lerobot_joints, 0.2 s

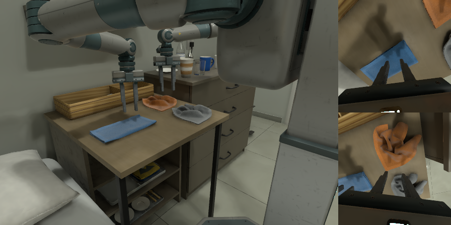R joints 82 37 -93 102 -92 82 -89, 577 -164 873, -10 6 -99, -44 -90 -1, 50. L joints 84 23 -103 98 87 -81 49, 560 89 834, -10 7 -99, -44 -90 -2, 39. Torso joints 715. Base. Camera -176 597 1160, 65 -67 -37, -72 -70 -1
{"right_j1.pos": 81.6, "right_j2.pos": 36.7, "right_j3.pos": -93.1, "right_j4.pos": 101.7, "right_j5.pos": -92.0, "right_j6.pos": 82.5, "right_j7.pos": -89.1, "right_grip.pos": 39, "left_j1.pos": 83.9, "left_j2.pos": 23.4, "left_j3.pos": -102.7, "left_j4.pos": 98.2, "left_j5.pos": 86.5, "left_j6.pos": -81.1, "left_j7.pos": 49.5, "left_grip.pos": 30, "t1.pos": 715.0, "forward.pos": 0.0, "left.pos": 0.0, "turn_left.pos": 0.0}

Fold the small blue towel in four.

{"right_j1.pos": 81.1, "right_j2.pos": 41.9, "right_j3.pos": -92.5, "right_j4.pos": 105.3, "right_j5.pos": -93.3, "right_j6.pos": 80.1, "right_j7.pos": -101.8, "right_grip.pos": 39, "left_j1.pos": 83.5, "left_j2.pos": 19.3, "left_j3.pos": -103.3, "left_j4.pos": 98.8, "left_j5.pos": 83.4, "left_j6.pos": -81.3, "left_j7.pos": 66.0, "left_grip.pos": 30, "t1.pos": 714.9, "forward.pos": 0.0, "left.pos": -0.2, "turn_left.pos": 0.0}
